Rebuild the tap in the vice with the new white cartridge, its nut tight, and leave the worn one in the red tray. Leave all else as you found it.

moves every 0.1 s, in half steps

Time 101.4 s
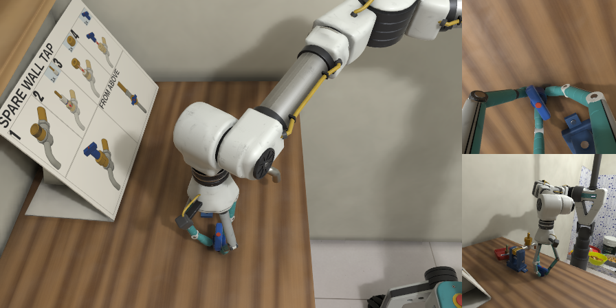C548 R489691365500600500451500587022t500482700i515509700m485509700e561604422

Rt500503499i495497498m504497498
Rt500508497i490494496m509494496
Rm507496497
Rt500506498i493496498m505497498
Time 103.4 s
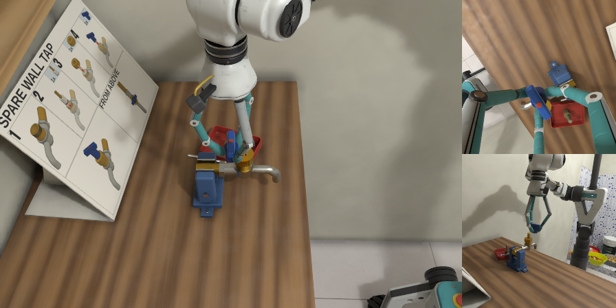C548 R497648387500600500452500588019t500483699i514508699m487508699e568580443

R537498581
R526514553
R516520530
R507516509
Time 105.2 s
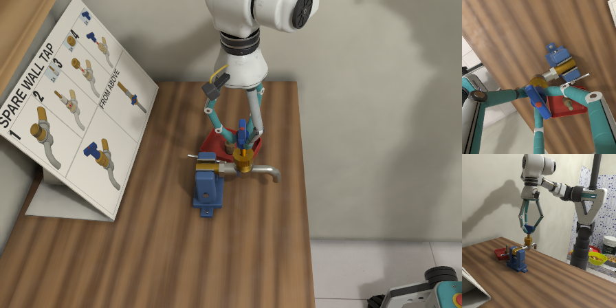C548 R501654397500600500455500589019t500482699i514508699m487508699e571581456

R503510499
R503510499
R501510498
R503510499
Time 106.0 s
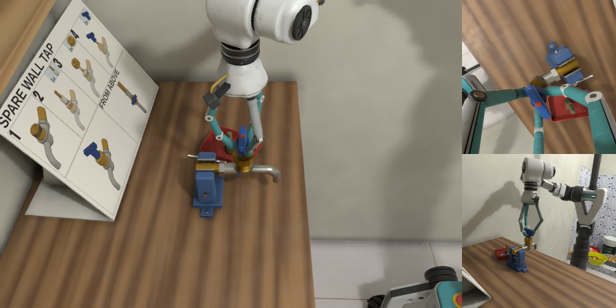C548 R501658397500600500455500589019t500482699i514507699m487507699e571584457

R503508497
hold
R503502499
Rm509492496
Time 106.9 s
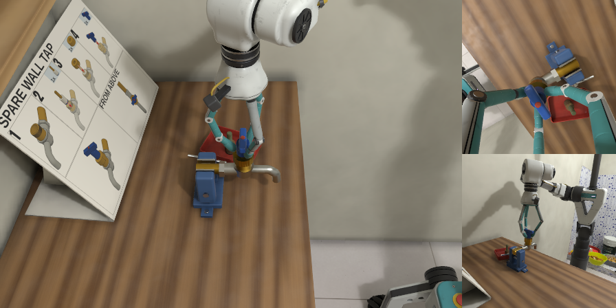C548 R501659397500600500455500589021t500481700i515508700m487508699e571584457

Rt500499500i501501500m499501500
Rt500498499i502501499m498501500
Rt500498500i502501500m497501500
Rt500492500i508505500m491505500
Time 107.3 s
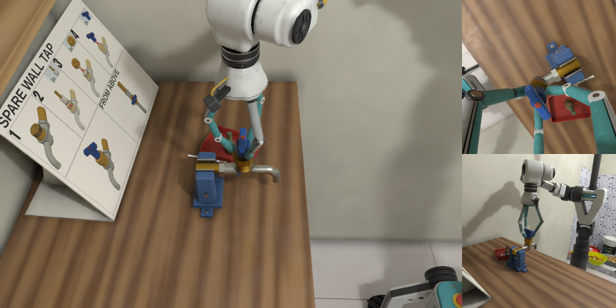C548 R501660397500600500455500589027t500478699i517509699m484509699e571584457

R501494496t500487500i512507500m487507500
R501482496t500485500i514508500m486508500
R501466496t500491500
R503448497
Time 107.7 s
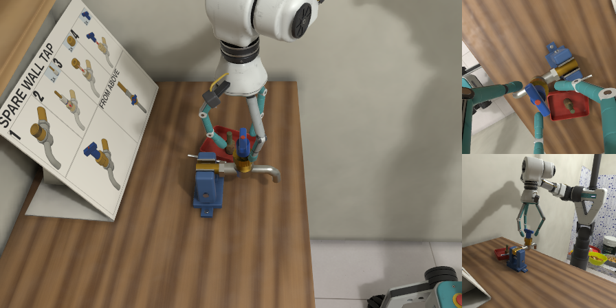C548 R501657397500600500455500589059t500463699i531517699m470517699e571583457

R503434497i501501500e506472491
R503416499e507464488
R503404499e507458483
R503416497e505466483
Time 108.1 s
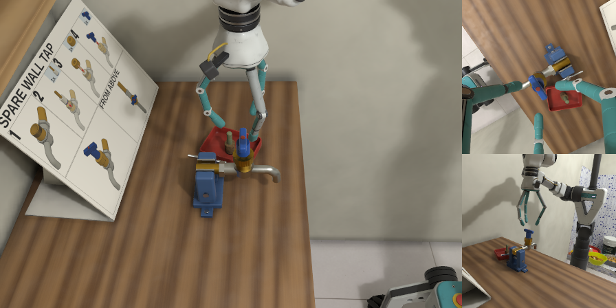C548 R501642397500600500455500589061t500463699i532518699m468518699e572577455

R503436497
R503464497
hold
hold
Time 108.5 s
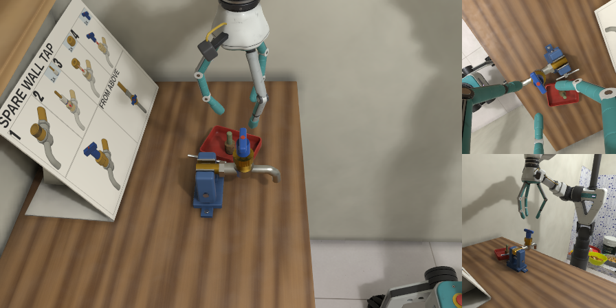C548 R501635397500600500455500589061t500463699i532518699m468518699e573573453

hold
hold
hold
R501498496
R501500496
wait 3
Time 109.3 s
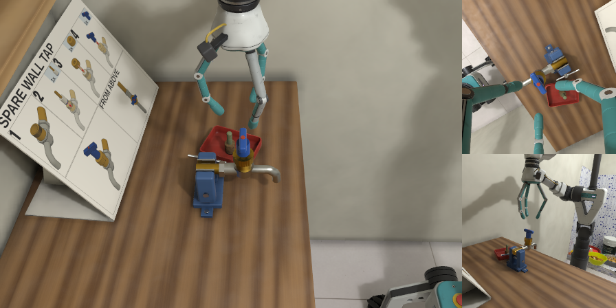C548 R501636397500600500455500589061t500463699i532518699m468518699e573573453

hold
hold
hold
hold
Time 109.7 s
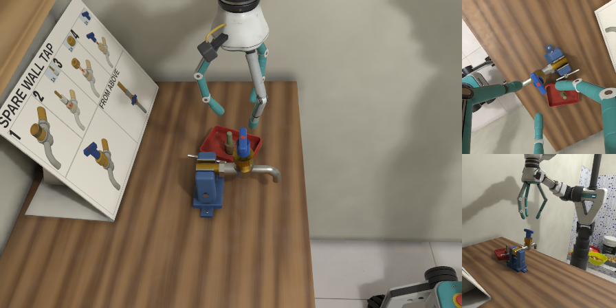C548 R501636397500600500455500589061t500463699i532518699m468518699e573573453

hold
hold
hold
hold
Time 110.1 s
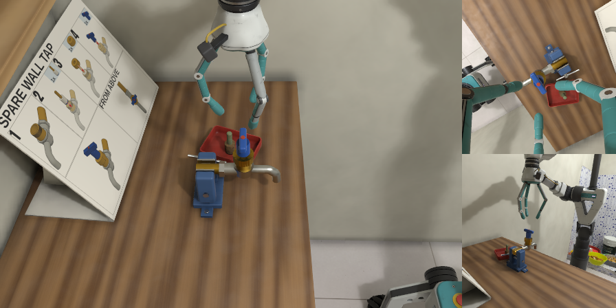C548 R501636397500600500455500589061t500463699i532518699m468518699e573573453

done
